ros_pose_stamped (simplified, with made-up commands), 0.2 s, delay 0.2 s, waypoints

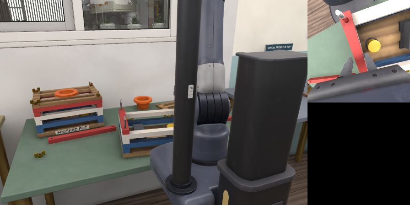R 342 -72 141, 0 0 -100, 15 99 0, 37. Base. Camera -546 417 549, 88 -33 -34, -35 -94 0
pose: {position: {x: 0.3420, y: -0.0725, z: 0.1406}, orientation: {x: 0.073, y: 0.997, z: 0.001, w: 0.001}}
gripper: {position: 0.0375}
base: {forward: 0.0000, left: 0.0000, turn_left: 0.000}

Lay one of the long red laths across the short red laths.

pose: {position: {x: 0.3471, y: -0.0850, z: 0.1759}, orientation: {x: 0.025, y: 1.000, z: 0.000, w: 0.000}}
gripper: {position: 0.0405}
base: {forward: -0.0004, left: 0.0004, turn_left: 0.000}
